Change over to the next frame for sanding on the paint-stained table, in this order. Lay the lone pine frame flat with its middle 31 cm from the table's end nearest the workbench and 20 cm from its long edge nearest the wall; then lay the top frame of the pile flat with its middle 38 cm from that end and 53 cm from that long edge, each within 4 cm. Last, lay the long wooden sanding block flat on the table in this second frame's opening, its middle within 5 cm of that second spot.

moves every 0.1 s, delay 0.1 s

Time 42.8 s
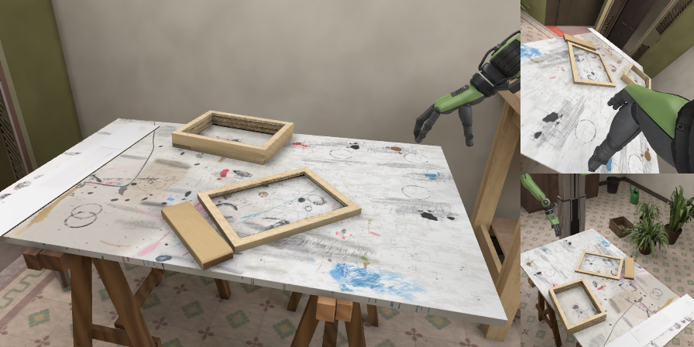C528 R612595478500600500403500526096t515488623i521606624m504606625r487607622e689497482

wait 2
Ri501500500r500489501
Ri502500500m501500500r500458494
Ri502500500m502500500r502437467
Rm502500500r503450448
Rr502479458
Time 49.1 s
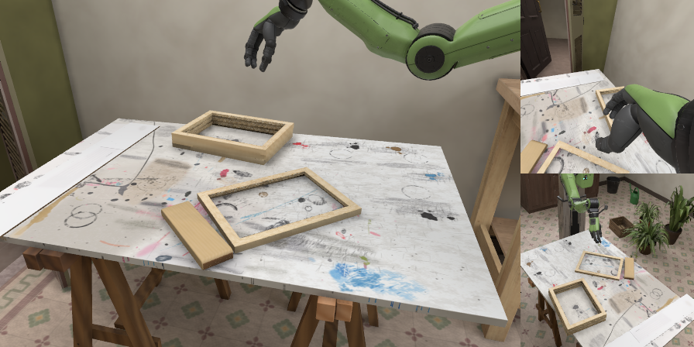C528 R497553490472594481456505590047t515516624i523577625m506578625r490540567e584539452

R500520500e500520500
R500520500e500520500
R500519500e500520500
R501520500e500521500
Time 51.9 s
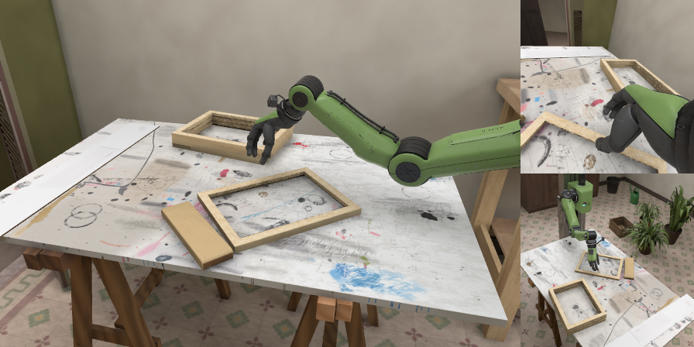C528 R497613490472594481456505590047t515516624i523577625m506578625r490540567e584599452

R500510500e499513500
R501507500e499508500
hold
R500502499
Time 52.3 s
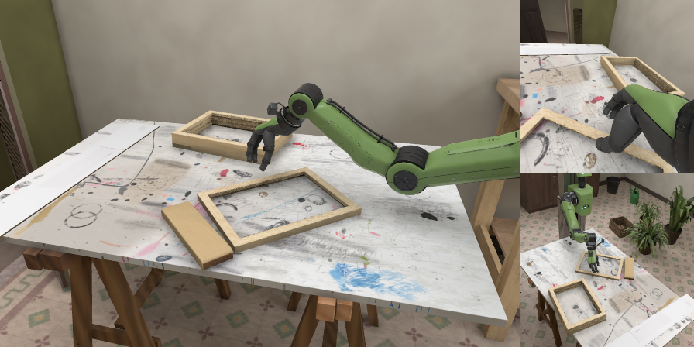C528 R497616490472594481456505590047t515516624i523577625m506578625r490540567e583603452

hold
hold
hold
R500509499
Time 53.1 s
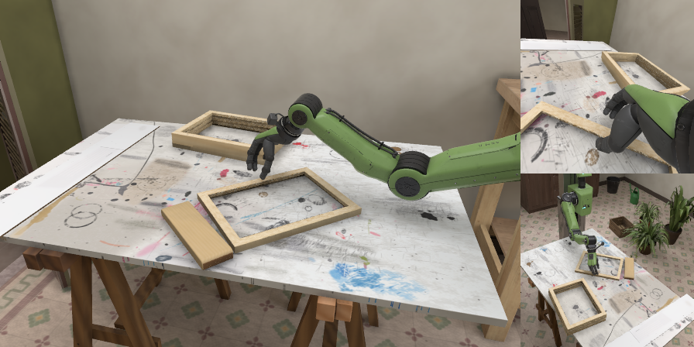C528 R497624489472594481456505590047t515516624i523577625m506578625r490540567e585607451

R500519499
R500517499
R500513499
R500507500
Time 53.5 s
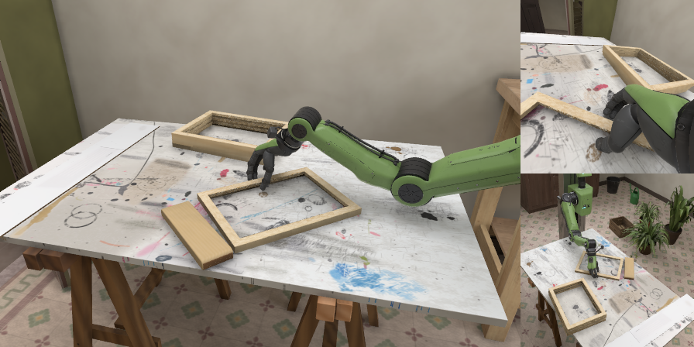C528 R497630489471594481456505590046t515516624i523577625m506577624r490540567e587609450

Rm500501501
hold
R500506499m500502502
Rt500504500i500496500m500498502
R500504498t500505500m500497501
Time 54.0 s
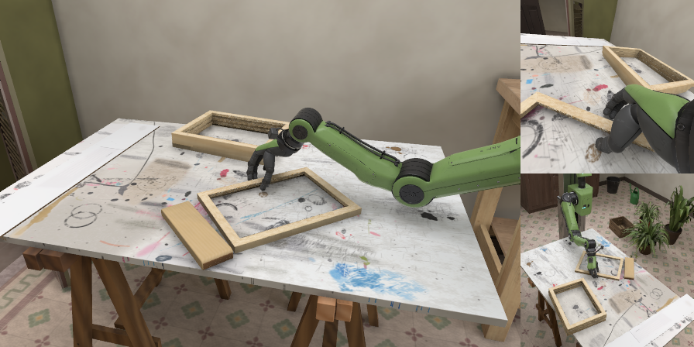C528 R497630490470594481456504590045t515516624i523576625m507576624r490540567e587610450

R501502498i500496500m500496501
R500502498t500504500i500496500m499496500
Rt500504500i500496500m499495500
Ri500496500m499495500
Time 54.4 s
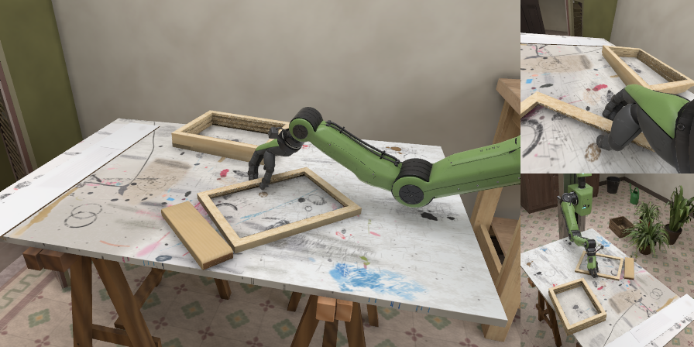C528 R497629489471594481456504590035t515522624i523571625m507573625r490540567e587610450

Rt500504500i500496500
Ri500496500m500496500
Rt500504500i500496500m500496500
Rt500504500i500496500
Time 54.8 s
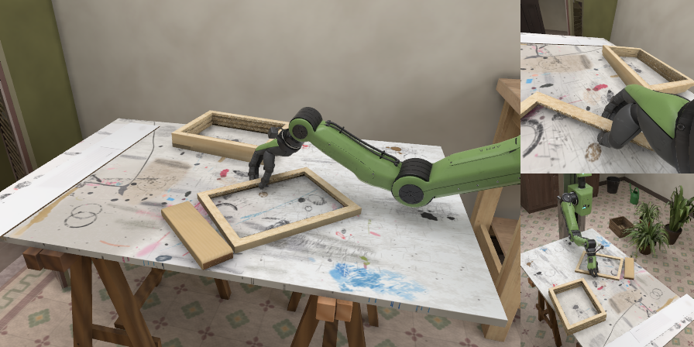C528 R497630489471594481456505590026t515526624i523566625m506568625r490540567e587610450

Rt500504500i500501500m500496501
Rt500504500
Rt500504500m500496500
R500502499t500499500i501500500m500499500
Rt501515495i499491498m499493497r500500498
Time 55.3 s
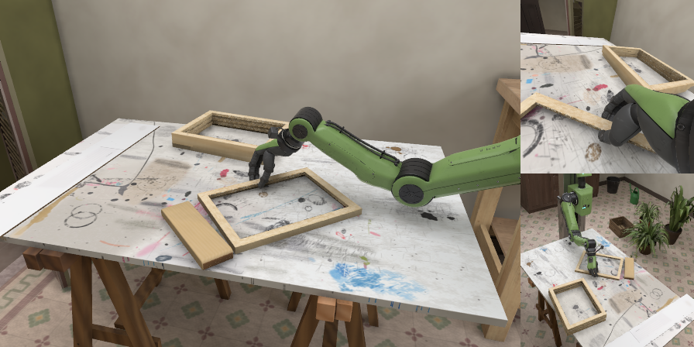C528 R497629489471594481456505590021t515530625i523567625m507565625r490540567e587610450

Rt504531487i498483495m499485493r500500497
Rt506541479i497479492m499480490r500500497
R500501499t505539480r500500497
Rm498479490r500500497
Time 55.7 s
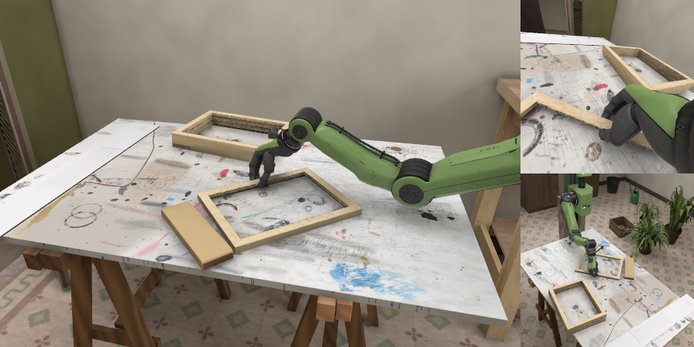C528 R497630489471594481456505590016t515533623i523563625m507564624r490540563e587610450

Rt505536482i498482493m498481491r500500497
Rt504529487i498485495m500484494r500500497
Rt505534484i498484494m502483493r500500497
Rt505537481i497481493m499481491
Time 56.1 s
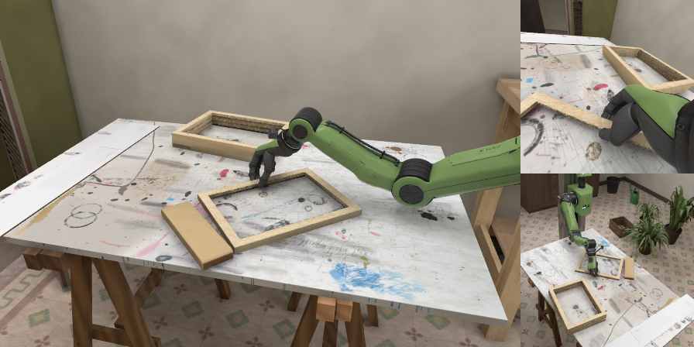C528 R497630489471594481456505590016t515532624i523563625m507563625r490540559e587610450

Rt505539479i497480492m499480490r500501498
R499501500500500499500
R498498501498500497500r500501499
R498493501497500495500t504535483i498483494m496482492r500501499
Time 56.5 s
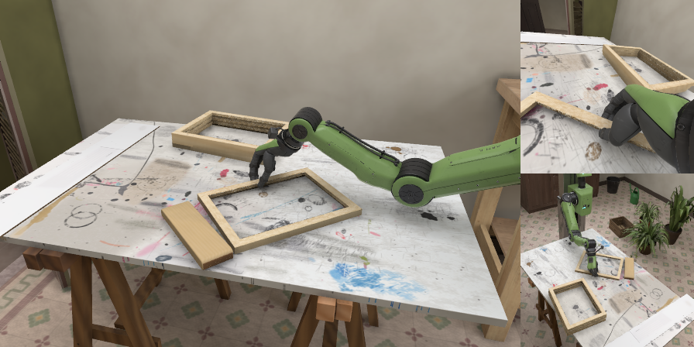C528 R497630489473594480456507590016t515532624i523563625m510563624r490541557e586608450

R497481501496500493500
R497468500495500493500t505536482r500501499
R498456500496500495500t506540479i498482493m496480491
R500452500497500498500
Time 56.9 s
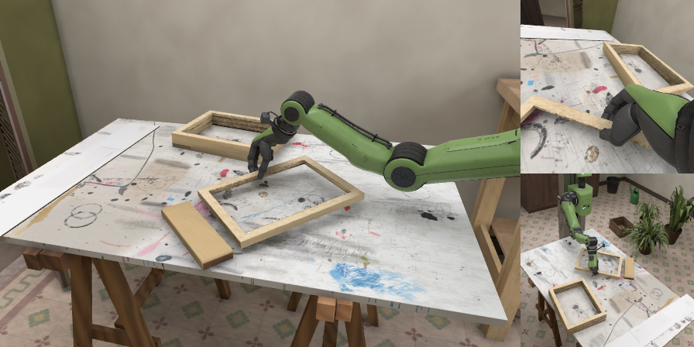C528 R497619489481595474457516589016t513532624i523562625m507563624r490543556e580596452

R502450502t508540479
R506452506498502500500
R514460516499505500500
R521470527499507499500
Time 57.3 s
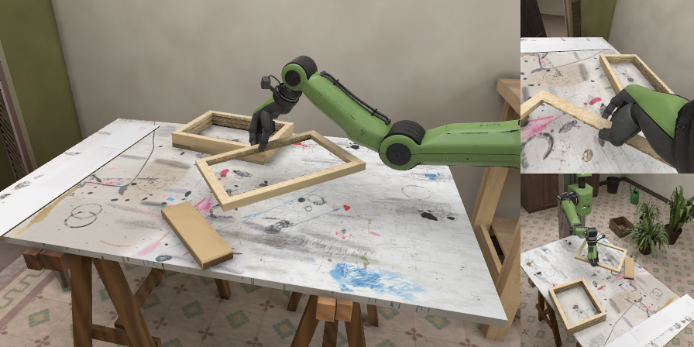C528 R500600493480594473460517590016t516531624i522563625m502561624r490543556e578586455

R526481533499509498500t504541478m503483492
R530486536499510497500
R532491536499510497500
R533493536499511497500
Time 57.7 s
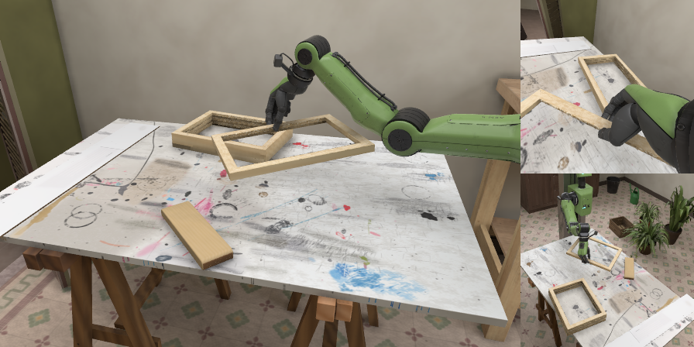C528 R512594507480595475473519594016t515532624i523562625m506563625r490543556e583582463

R534496535499511497500
R535498534499511497500t504539479m498480490
R537500532499511497500t504537480i497479492m498477489
R538501531499511496500
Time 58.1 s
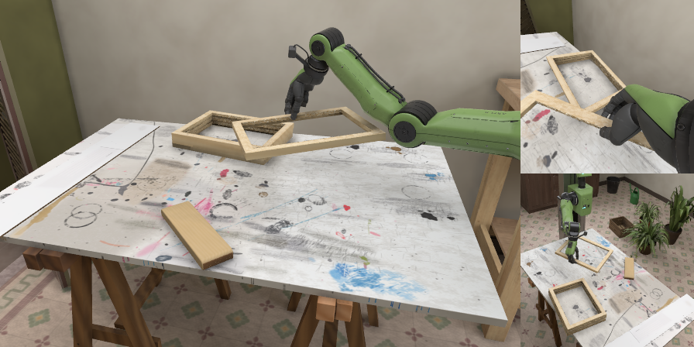C528 R525593522478595479488519597016t514536623i524567626m504568626r490543556e589581471

R540502530498511496500t506535480m501475488
R541503529498511496500
R542505527498512495500
R543506526498512495500
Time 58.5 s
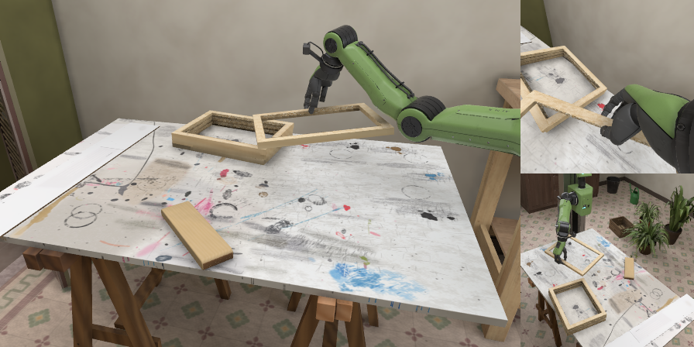C528 R540594536479596482504519598017t515538622i525568626m499570626r490543556e597581477

R543506526498512495500
R543507525499512496500
R542509525500512496500
R540511524500511496500i498485494m506481491
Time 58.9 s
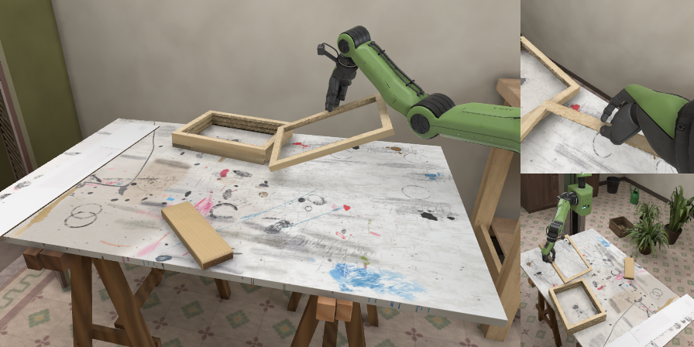C528 R557597547482597484520519596008t516537623i523558624m499562624r490543556e606581483

R536513522499509496500
R531514518500508496500
R524515514500506496500
R518516510499504496500
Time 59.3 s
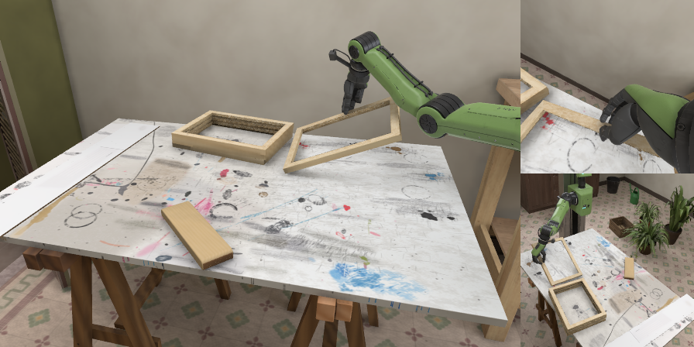C528 R570603555485598486532518593008t515537623i524557623m504562624r490543556e612583486

R512516506499503497500
R507514502499501497500
R503509500
R501503499500500499500
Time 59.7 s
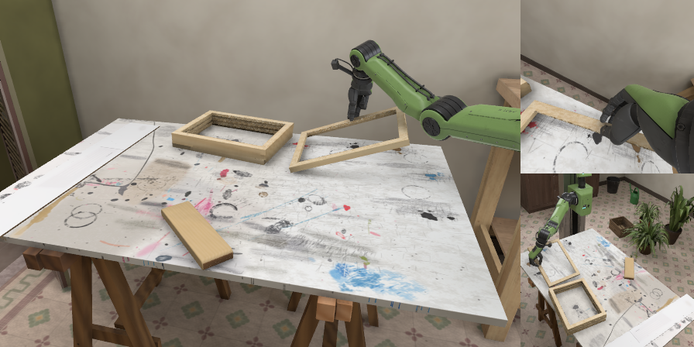C528 R573609557489598485535518592007t514537623i524556623m504562624r490543556e614584487

R500500499
hold
hold
hold
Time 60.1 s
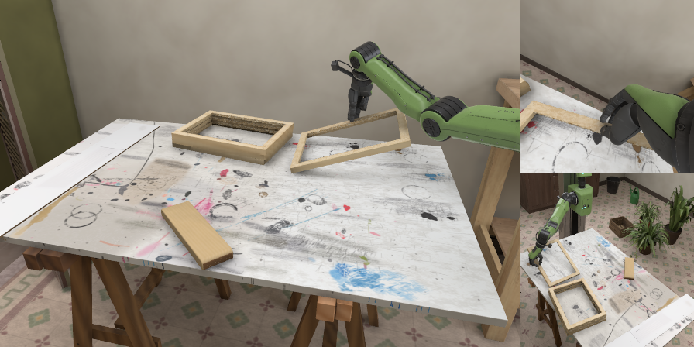C528 R573609557489598486535517592007t514537623i524556623m504562624r490543556e614584487

R500499499
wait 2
R500507498501500498500
R500516498502500497500
R501524499502499496500
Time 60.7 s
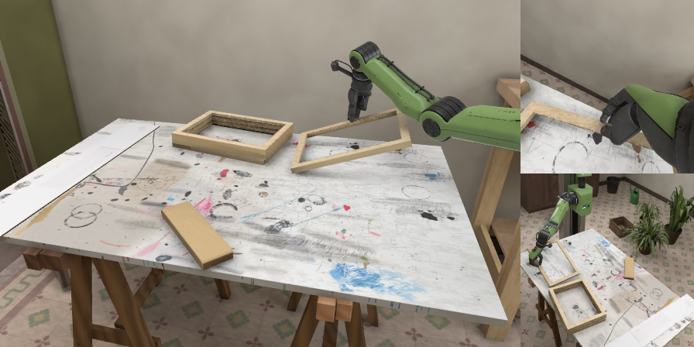C528 R573611557490599487535516592007t514537623i524556623m504562625r490543556e614587486

R502526499501498495500
R503526497501497494500
R504524497502496494500
R504521497503497495500
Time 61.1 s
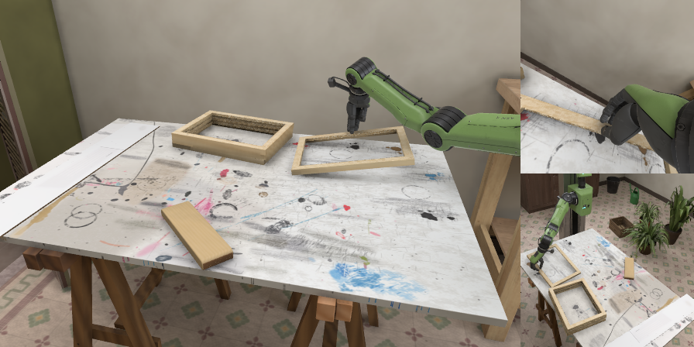C528 R574621556497599489533511594000t515550617i523553622m505554621r490543556e616593485

R503518498503498497500t505521488i497487495m501487495
R502515498503499498500t500486508i500505503m502506505r500498510
R502512499t500486509i500502503m503506506
R501507499501500499500t500487508i500500502m503507506
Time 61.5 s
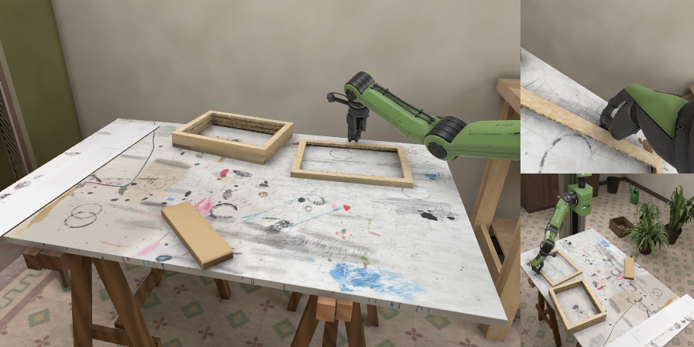C528 R576628556502600494531505595000t515554617i524555624m504548619r490541561e619598484

Rt499491505i499496500m502506506
Ri499493499m501504505
Rt499498500i498494498m500502501
Rt501516492i497486494m499495497r500500498
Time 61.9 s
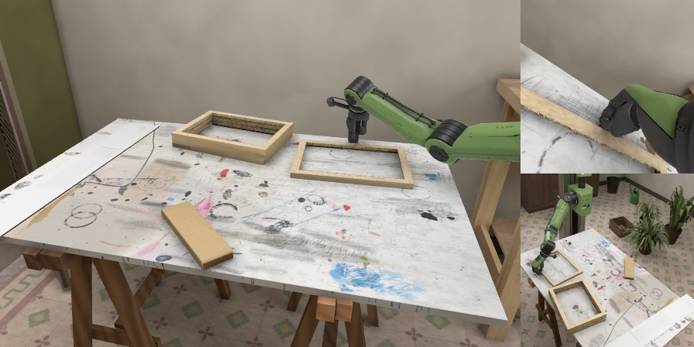C528 R576630556502600494531505595000t517548622i525555626m506548623r490541566e619599484

Rt503530482i494479490m499488493r500500497
R500500500t504533479i494477489m499487492
R500492500t503524484i494483491m500493495
R499480500501499501500t501495500i498503499m501513503r500500501
